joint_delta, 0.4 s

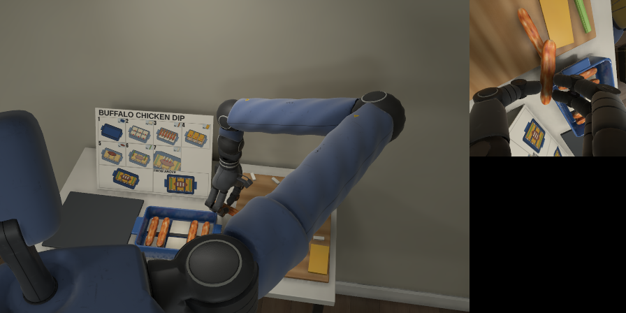R joints 89 59 -112 104 -67 2 9, 665 -406 101, -9 11 -99, -57 81 14, 18, tips 0 -22 159, 15 18 160, -15 18 160. Torso joints 885. Camera -334 -163 1332, 69 -19 -70, -28 -96 -2

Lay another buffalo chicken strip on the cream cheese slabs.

R484475519530515466729485t500510495i500493496m500493496 T497
